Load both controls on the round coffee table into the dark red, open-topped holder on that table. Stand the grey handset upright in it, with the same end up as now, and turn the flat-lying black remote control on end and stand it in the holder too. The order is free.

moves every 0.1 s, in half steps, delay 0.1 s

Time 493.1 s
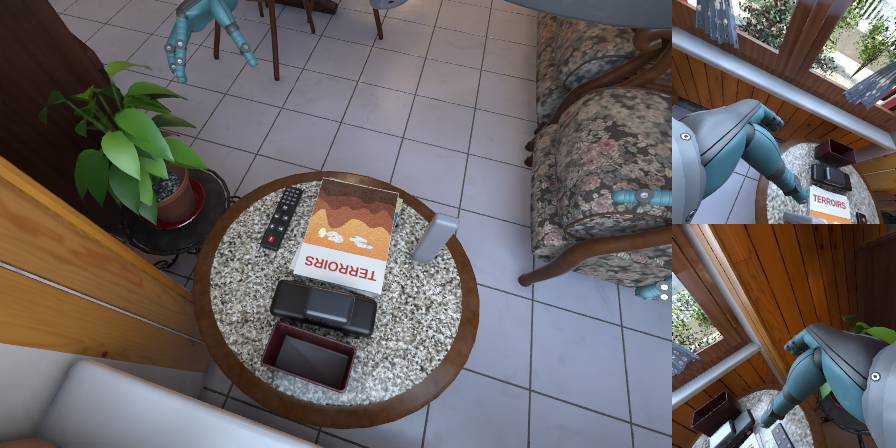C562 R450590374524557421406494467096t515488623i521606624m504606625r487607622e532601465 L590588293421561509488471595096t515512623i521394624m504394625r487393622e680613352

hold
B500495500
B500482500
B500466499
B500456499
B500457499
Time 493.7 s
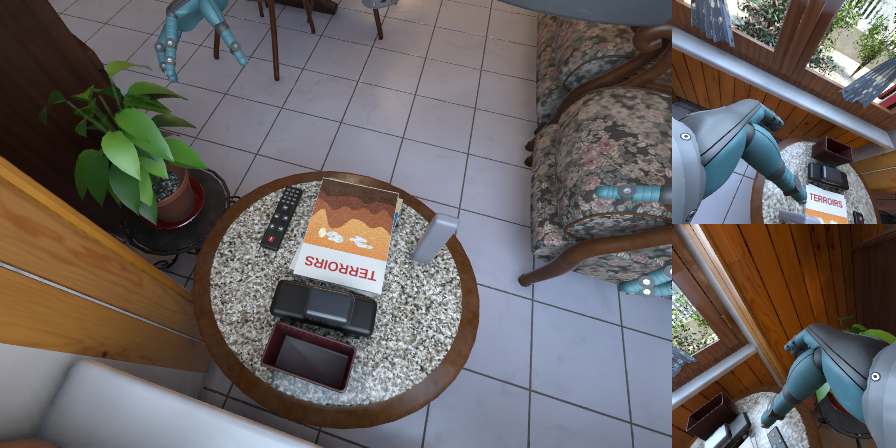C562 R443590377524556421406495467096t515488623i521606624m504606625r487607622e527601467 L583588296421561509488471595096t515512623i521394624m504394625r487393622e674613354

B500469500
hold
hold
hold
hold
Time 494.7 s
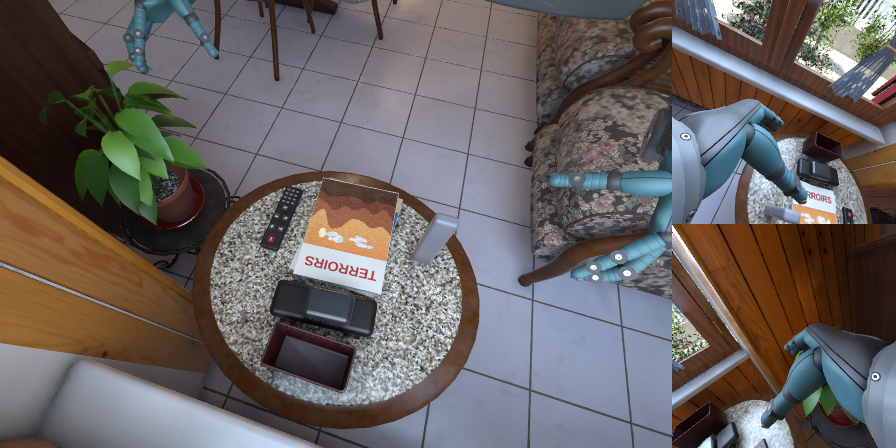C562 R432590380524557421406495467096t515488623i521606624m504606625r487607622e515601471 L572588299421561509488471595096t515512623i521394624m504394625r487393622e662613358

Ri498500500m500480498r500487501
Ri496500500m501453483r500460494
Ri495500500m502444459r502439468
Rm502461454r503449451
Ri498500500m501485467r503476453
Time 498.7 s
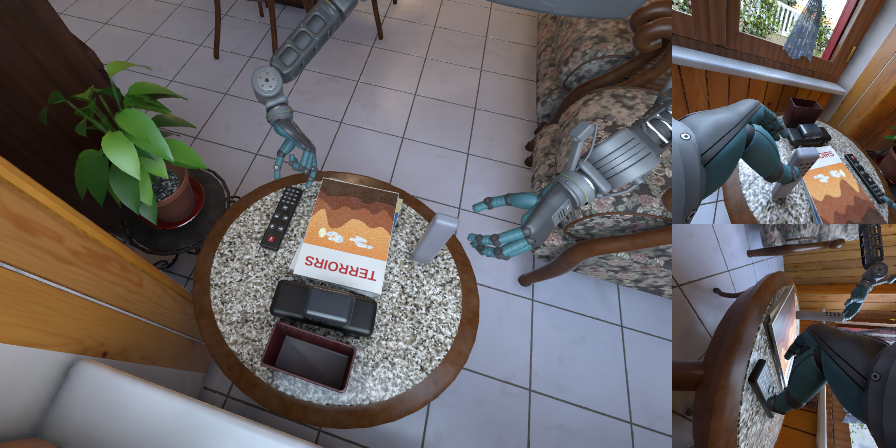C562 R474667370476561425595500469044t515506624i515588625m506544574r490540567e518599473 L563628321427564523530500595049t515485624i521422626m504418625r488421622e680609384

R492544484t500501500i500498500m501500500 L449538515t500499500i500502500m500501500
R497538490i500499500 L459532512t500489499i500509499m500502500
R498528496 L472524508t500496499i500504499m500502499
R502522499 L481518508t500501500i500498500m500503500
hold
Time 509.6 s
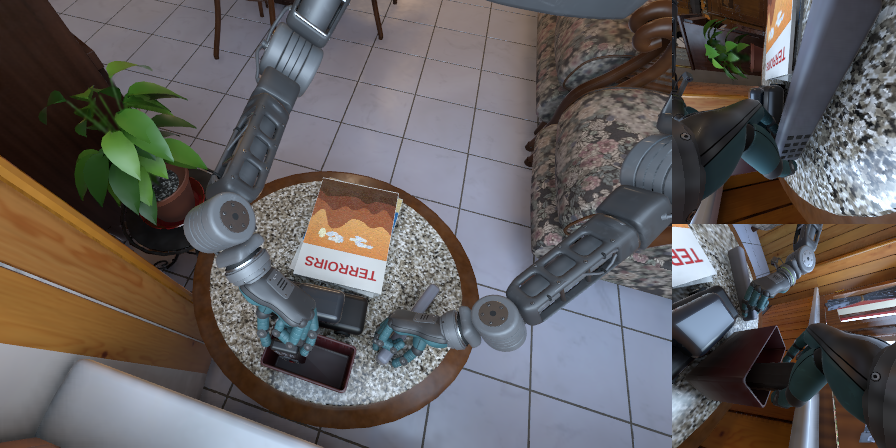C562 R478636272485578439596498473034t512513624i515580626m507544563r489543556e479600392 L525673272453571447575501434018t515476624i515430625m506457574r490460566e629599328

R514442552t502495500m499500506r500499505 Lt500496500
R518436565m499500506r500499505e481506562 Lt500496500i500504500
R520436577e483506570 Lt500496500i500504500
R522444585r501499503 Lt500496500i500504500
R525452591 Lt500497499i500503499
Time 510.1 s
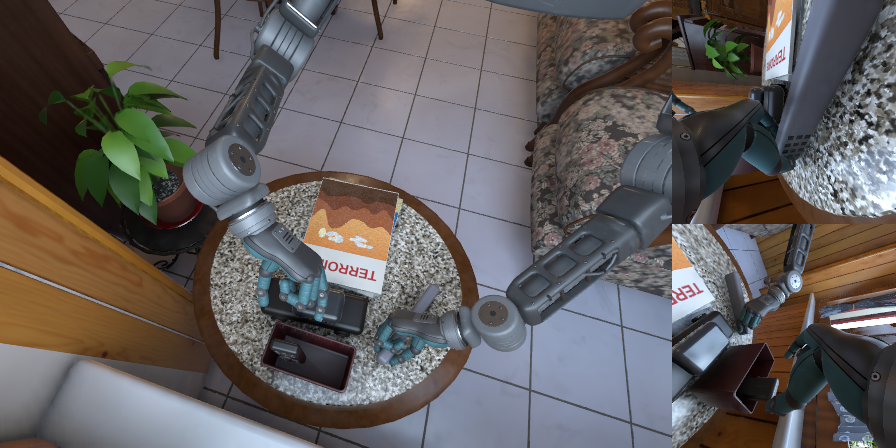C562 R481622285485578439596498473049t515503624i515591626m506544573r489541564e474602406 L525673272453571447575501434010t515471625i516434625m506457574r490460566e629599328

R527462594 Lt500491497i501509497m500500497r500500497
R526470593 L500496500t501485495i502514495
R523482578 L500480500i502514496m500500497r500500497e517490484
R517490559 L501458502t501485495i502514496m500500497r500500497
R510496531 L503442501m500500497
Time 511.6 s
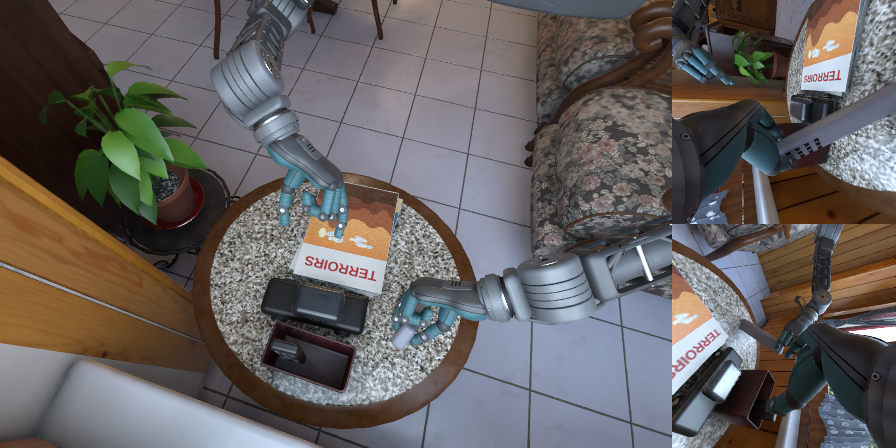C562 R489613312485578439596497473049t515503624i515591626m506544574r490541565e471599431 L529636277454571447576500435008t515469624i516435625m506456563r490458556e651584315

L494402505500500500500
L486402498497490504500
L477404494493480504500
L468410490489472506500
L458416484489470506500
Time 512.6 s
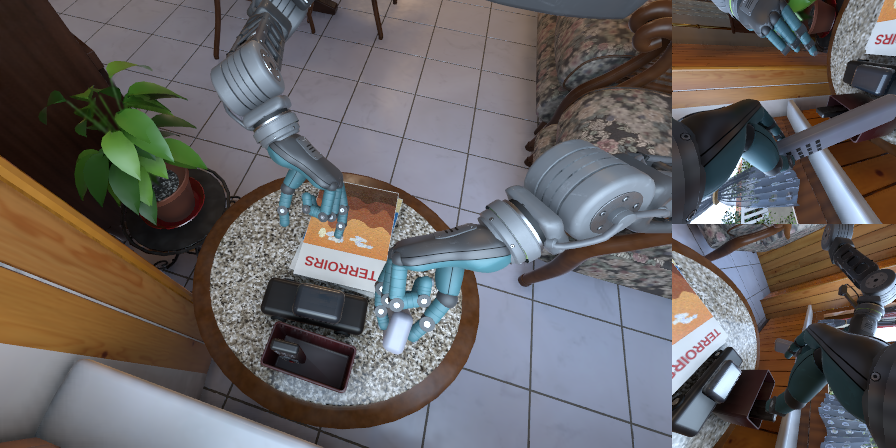C562 R489613312485578439596497473049t515503624i515591626m506544574r490541565e471599431 L516594271471559425593500464009t515469624i516435625m506455563r490457555e639578310

hold
hold
hold
hold
hold
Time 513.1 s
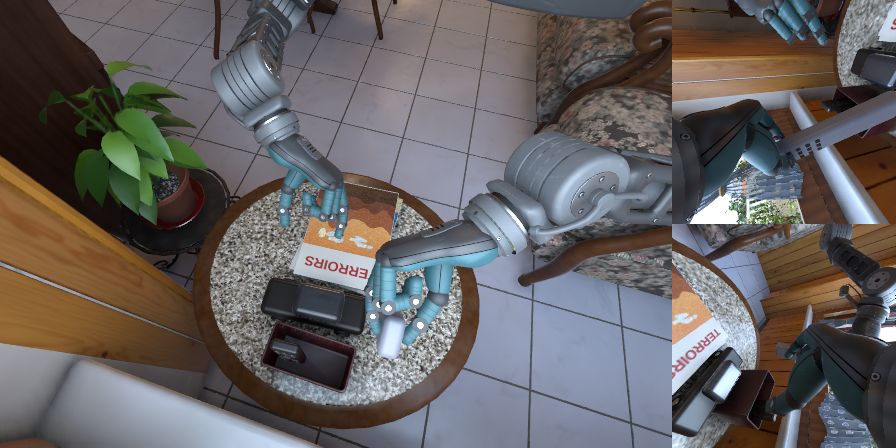C562 R489613312485578439596497473049t515503624i515591626m506544574r490541565e471599431 L514593270475557422595500470008t515469624i516435625m506455563r490457555e636580311

L481500490495500503500
L461500477487500505500
L437504470477500508500
L428508470470500511500
L436516486464500514500
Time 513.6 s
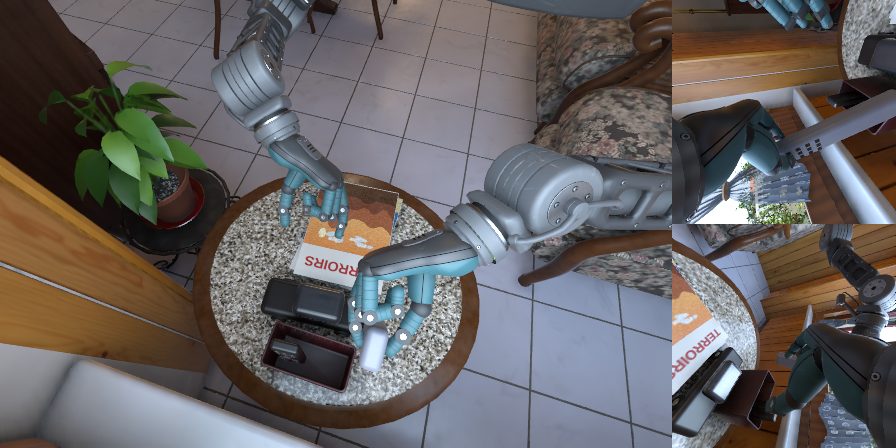C562 R489613312485578439596497473049t515503624i515591626m506544574r490541565e471599431 L508593266474550417595500470009t515469624i516435625m506455563r490457555e630580312

L457524504463500515500
L481526519468500512500
L497524524476500510500
L502512517485500506500
L501506506
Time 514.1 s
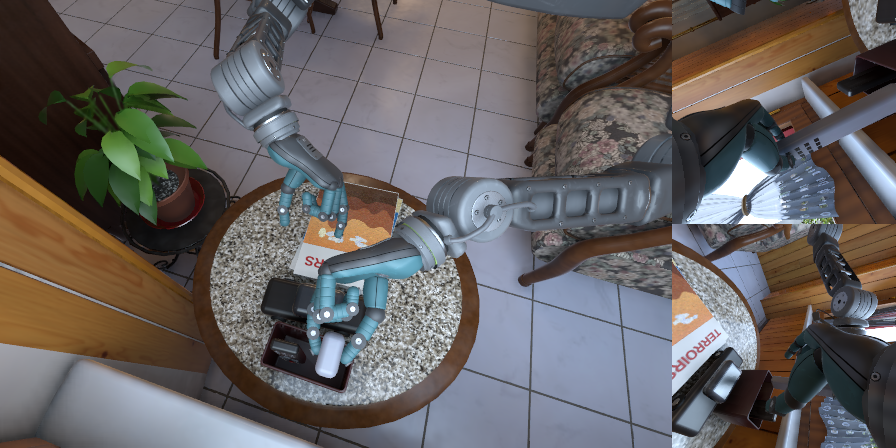C562 R489613312485578439596497473049t515503624i515591626m506544574r490541565e471599431 L498597267470523407595502470008t515469624i516435625m506455563r490457555e623591322

hold
hold
hold
L500502500495500503500
L497504499488498504500
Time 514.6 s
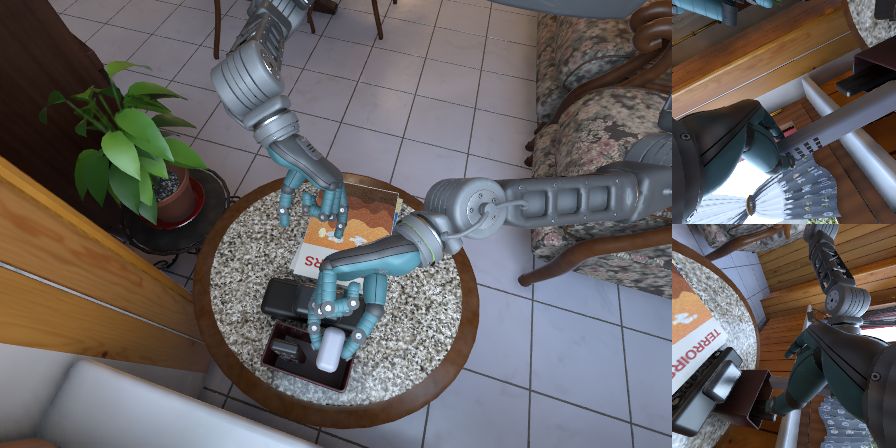C562 R489613312485578439596497473049t515503624i515591626m506544574r490541565e471599431 L498597267470520407595502470009t515469624i516435625m506455563r490457555e623593324

L497512499484498504500
L498520501486500503500
L498538501492500502500
L500554500
L500574500
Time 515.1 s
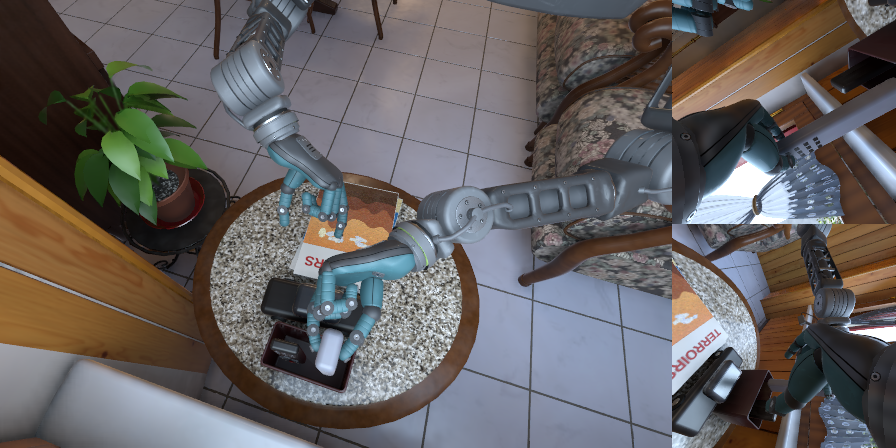C562 R489613312485578439596497473049t515503624i515591626m506544574r490541565e471599431 L498601267470510405595502470009t515469624i516435625m506455563r490457555e621599330

L500586500e482532552
L499592503e476528553
L499588503e472522553
L500572500e471516552
L500554500e470512547
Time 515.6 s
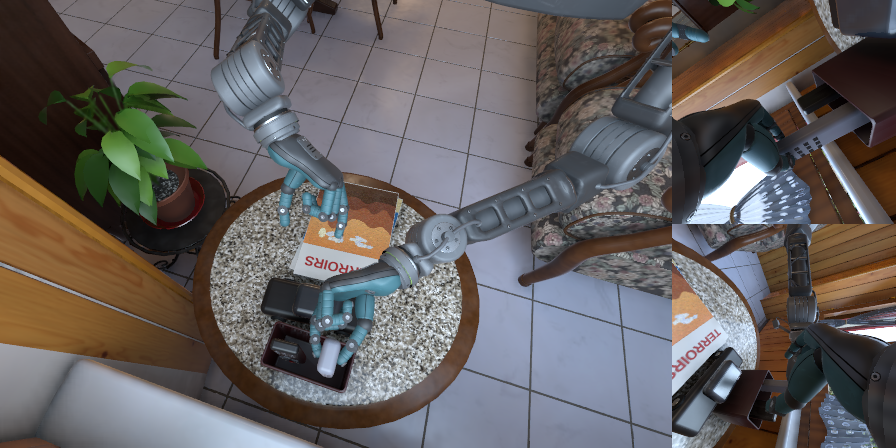C562 R489613312485578439596497473049t515503624i515591626m506544574r490541565e471600431 L498622267471509405596502471008t516469624i516435625m506455563r490457555e616606343

L498544501e482502518
L498538501499500498500e499492485
L503532496e508484464
L503520494
L504516498
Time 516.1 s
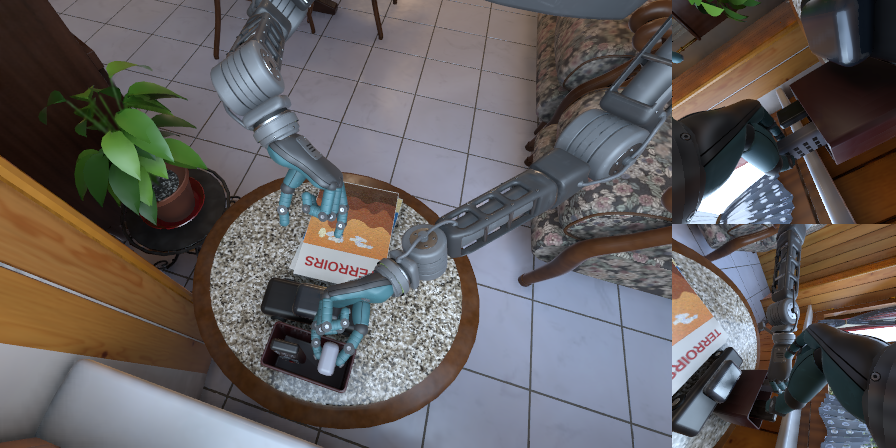C562 R489613312485578439596497473049t515503624i515591626m506544574r490541565e471600431 L497633267471509405596502471008t515469624i515435625m506455563r490457555e613606345

L504514503t504486496
hold
hold
L504506500t505490497i502510497
L504502503t501497499i500503499
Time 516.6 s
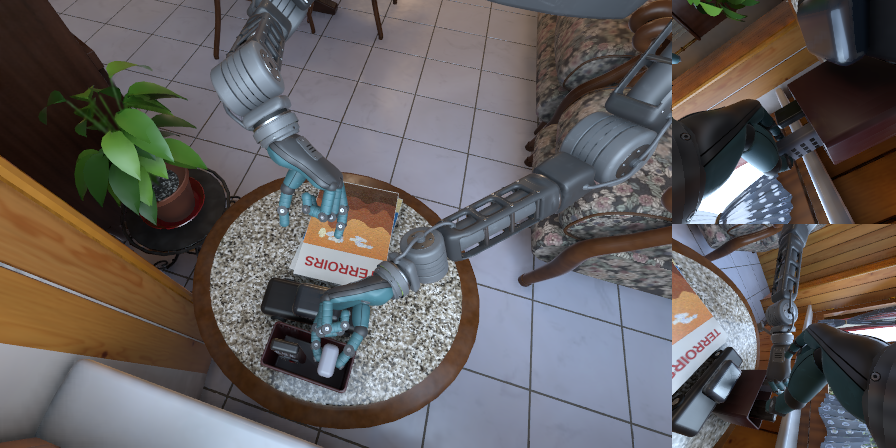C562 R489613312485578439596497473049t515503624i515591626m506544574r490541565e471599431 L497633267470508405595502470008t513469624i515435625m506455563r490457555e613605343

L504500503t500501500i500499500e504502500
L505502504t499503500i500497500
L507498512t500507500i500495500m500500501r500500501e512508505
L510492528t501516500i500487500m500501505r500502505e523518517
L518486547t502512500i500490500m500500506r500503506e541522514
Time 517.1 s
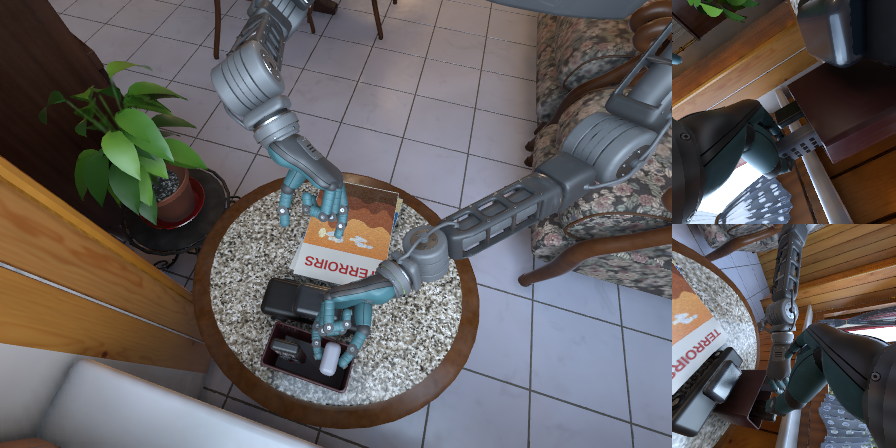C562 R489613312485578439596497473049t515503624i515591626m506544574r490541565e471599431 L498633268471509405596501471014t512472624i515431625m506455563r490457556e614606344

L529482559i500494500m500500506r500502507e559520501
L541476569m500500506r500501505e575516497
L551470571m500501505r500500504e580516498
L561464565e584512501
L566460558m500500502e585510503
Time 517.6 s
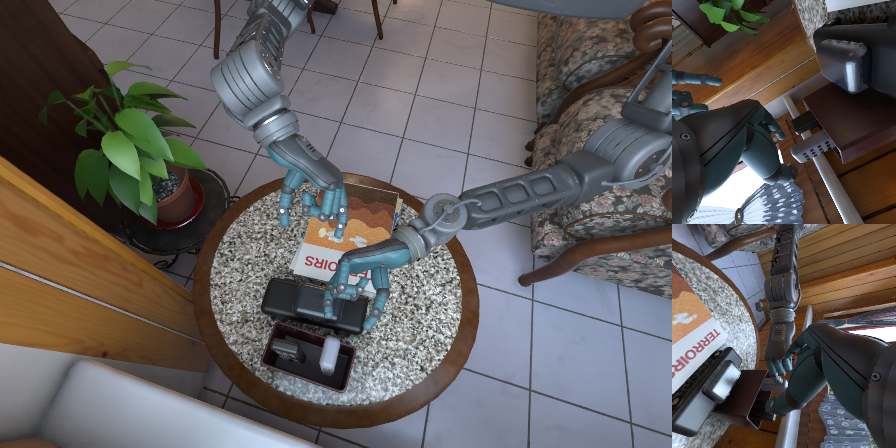C562 R489613312485578439596497473049t515503624i515591626m506544574r490541565e471599431 L506628283471509405596501471030t514484624i515422625m506456572r490460565e630610345

L572456543e582506506
L571456533t501500500
L561462522
L545472513
L525484505
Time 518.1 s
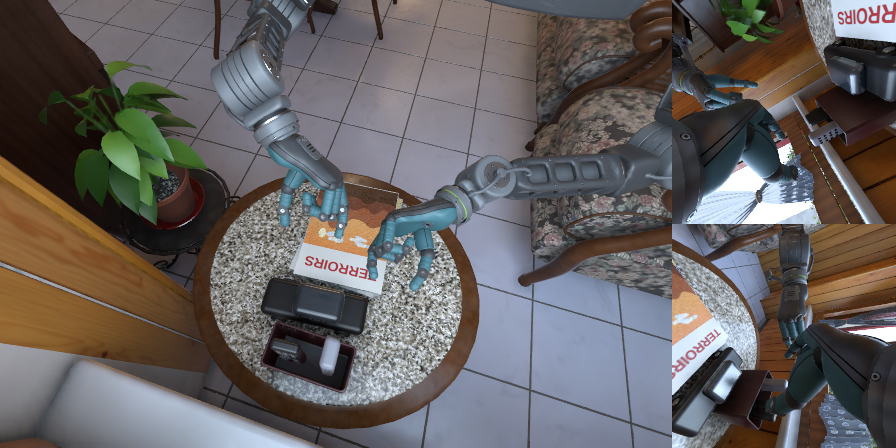C562 R489613312485578439596497473049t515503624i515591626m506544574r490541565e471600431 L523618294470510405595501470030t515484624i515422625m506456574r490460566e650611346

hold
hold
hold
hold
hold
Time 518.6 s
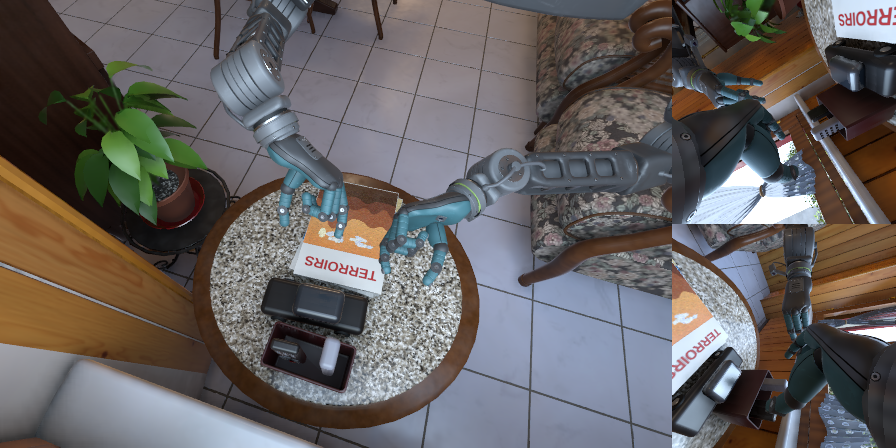C562 R489613312485578439596497473049t515503624i515591626m506544574r490541565e471600431 L527616294471509405596501471030t515484624i515422625m506456574r490460566e653611345

hold
hold
hold
hold
hold
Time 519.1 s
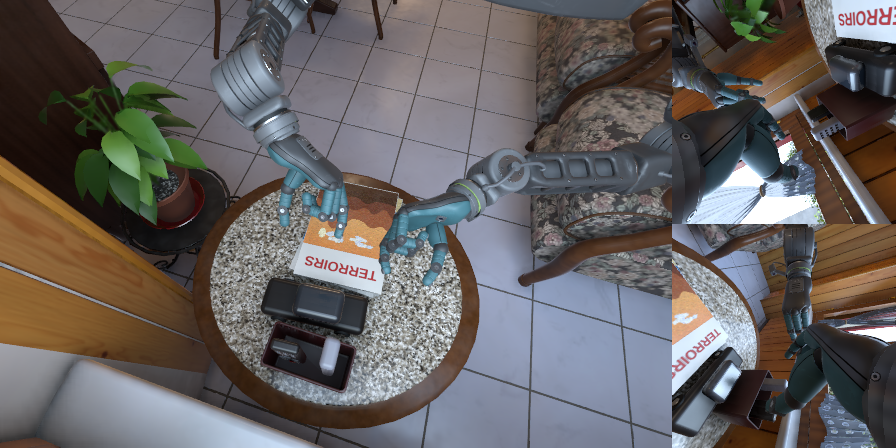C562 R489613312485578439596497473049t515503624i515591626m506544574r490541565e471600431 L527616294471509405596501471030t515484624i515422625m506456574r490460566e653611345

hold
hold
hold
hold
hold
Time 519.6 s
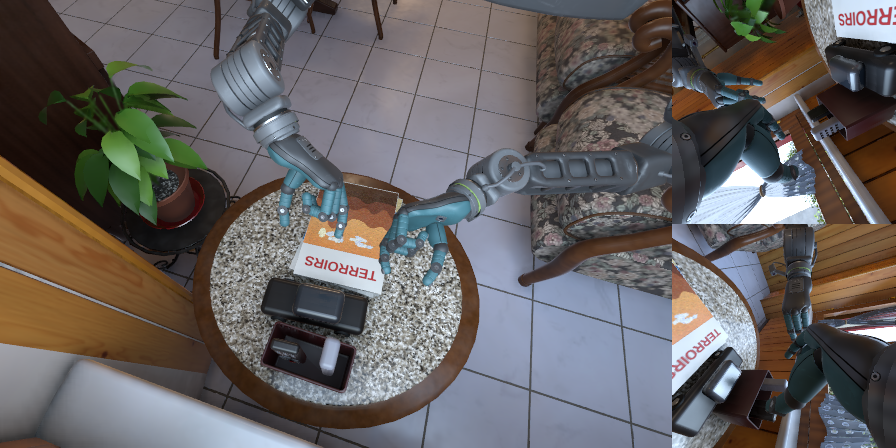C562 R489613312485578439596497473049t515503624i515591626m506544574r490541565e471600431 L527616294471509405596501471030t515484624i515422625m506456574r490460566e653611345

done
